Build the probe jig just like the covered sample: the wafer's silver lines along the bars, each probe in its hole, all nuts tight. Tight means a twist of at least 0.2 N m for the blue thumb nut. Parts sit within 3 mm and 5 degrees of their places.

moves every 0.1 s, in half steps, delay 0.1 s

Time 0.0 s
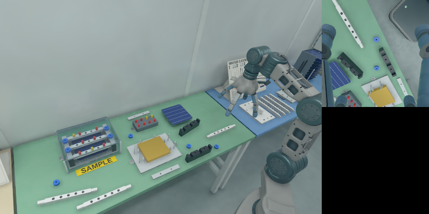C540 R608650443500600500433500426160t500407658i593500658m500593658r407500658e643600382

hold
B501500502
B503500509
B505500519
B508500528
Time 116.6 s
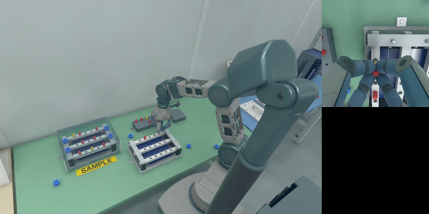C540 R519703447500600500475500403007t500487657i514500657m500513658r487500657e571608407

R498514502
R500524502498500502500
R500530500
R500530500
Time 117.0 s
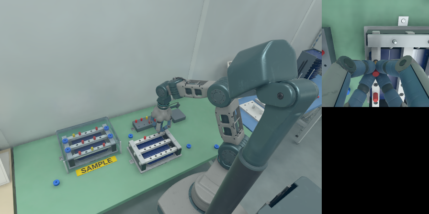C540 R519706447499600499475498403007t500487657i514500657m500513658r487500657e570609408

R500524500
R500514500
hold
hold
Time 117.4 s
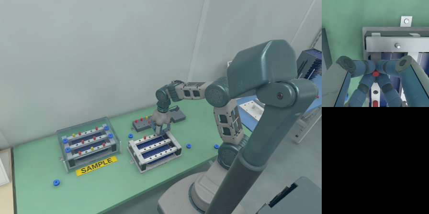C540 R519711447498600499475498403007t500487657i514500657m500513658r487500657e569610409

R500500500
hold
Rt500503499i496500498m500495498r504500498
Rt500499500i501500500m500499500r499500500
Rt500498500i502500500m500502500r498500500
Rt500496500i504500500m500504500r496500500
Rt500494499i506500499m500507499r494500499
Ri504500500r496500500
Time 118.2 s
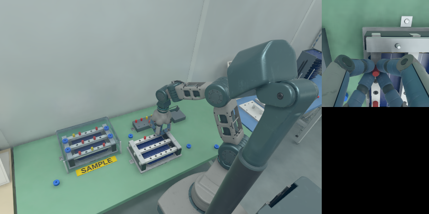C540 R519711447498600499475498403013t500484658i517500658m500516658r484500658e569610409

R500488500t500498500i502500500m500503499
R500468500
R495450509m500499500
R487444526e501502506
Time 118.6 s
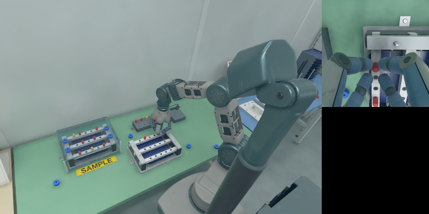C540 R519707447498600499475498403021t500481657i520500657m500520657r481500658e570609408

R471462556500500498500e479518527
R456494586
R446522603502500498500
R446538603
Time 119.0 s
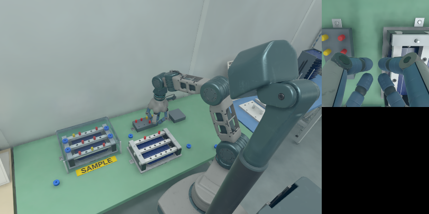C540 R512701460499600499475498403020t500481657i520500657m500520658r481500658e565612414

R458548582
R476562549
R491566521
R497558504
